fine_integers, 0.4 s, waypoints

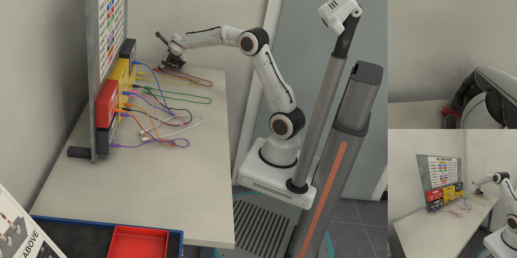R 800 -296 -1, 50 -1 -87, -1 -100 0, 6, tips 25 47 155, 25 87 157, 9 62 105, -14 57 93, -31 56 84. Base. Camera -102 1474 918, 30 -78 -55, -90 -42 11
79967,-29575,-133,30322,-219,8085,634,2470,4670,15472,2515,8679,15672,909,6188,10511,-1407,5686,9348,-3064,5578,8439,0,0,0

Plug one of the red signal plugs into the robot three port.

79909,-29602,-337,30320,-227,8080,2,2396,5194,15465,2593,7818,15675,827,6224,10478,-1410,5703,9310,-3029,5534,8414,-4,0,0
